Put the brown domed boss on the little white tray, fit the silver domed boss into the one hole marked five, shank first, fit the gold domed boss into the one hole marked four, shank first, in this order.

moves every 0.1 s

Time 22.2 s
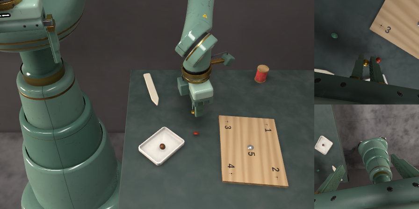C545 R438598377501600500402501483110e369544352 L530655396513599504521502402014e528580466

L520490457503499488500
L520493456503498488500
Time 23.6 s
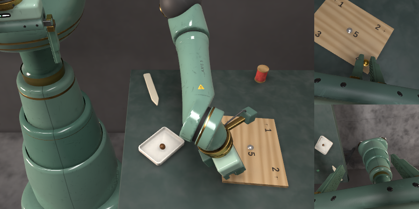C545 R438598377501600500402501483110e369544352 L549659358547587516527504404014e514585416

L500500500
hold
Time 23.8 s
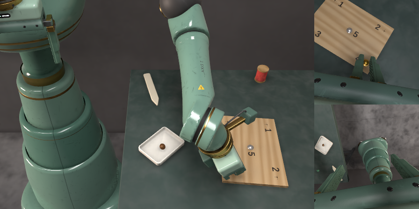C545 R438598377501600500402501483110e369544352 L549659358547587517527504404014e514585416

hold
L499502500
L499505500500500499500
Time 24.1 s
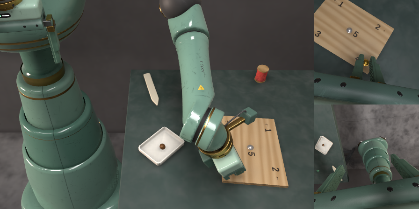C545 R438598377501600500402501483110e369544352 L549660358547587517527504404014e514585415

L499505500
L498505500500501500500
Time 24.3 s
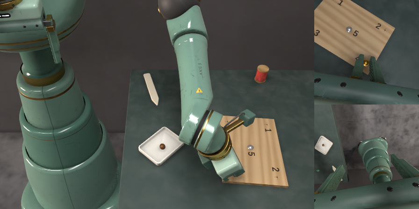C545 R438598377501600500402501483110e369544352 L549661358548586517527504404014e513586415

L498504500
L499503500
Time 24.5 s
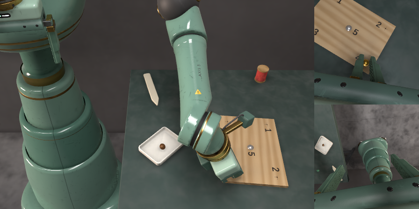C545 R438598377501600500402501483110e369544352 L548662358548586516526504404014e513586414

hold
L500500501
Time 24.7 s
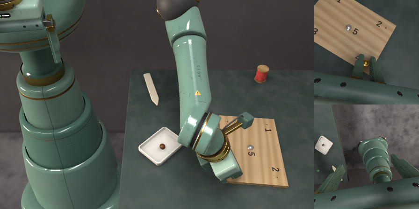C545 R438598377501600500402501483110e369544352 L548663358548586516526504404014e512586414

L501500501
L502500501
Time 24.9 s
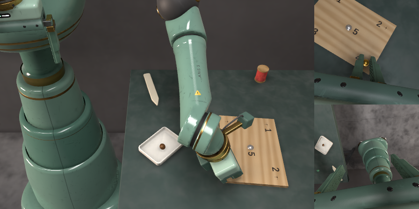C545 R438598377501600500402501483110e369544352 L548663358548586516526504404014e512586414

hold
L499500500
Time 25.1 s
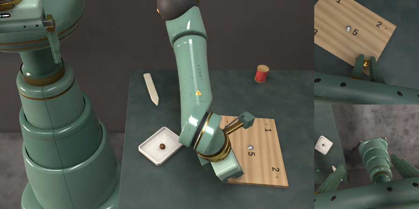C545 R438598377501600500402501483110e369544352 L549663358548586516526504404014e513586414

hold
L498500500
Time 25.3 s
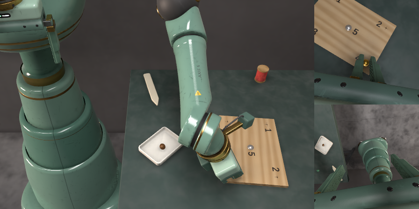C545 R438598377501600500402501483110e369544352 L548663358548586516526504404014e512586414

L499500500
L500500500
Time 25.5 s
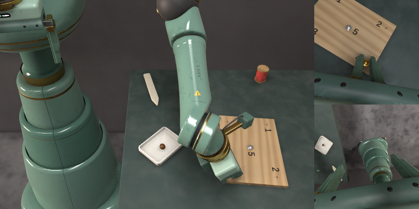C545 R438598377501600500402501483110e369544352 L548663358548586516526504404014e512586414

L501501500
hold
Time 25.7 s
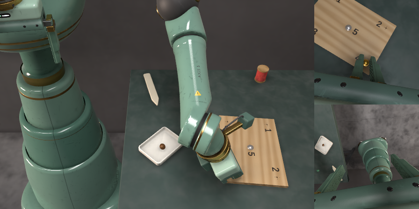C545 R438598377501600500402501483110e369544352 L548663358548586516526504404014e512586414

hold
L500500501
hold
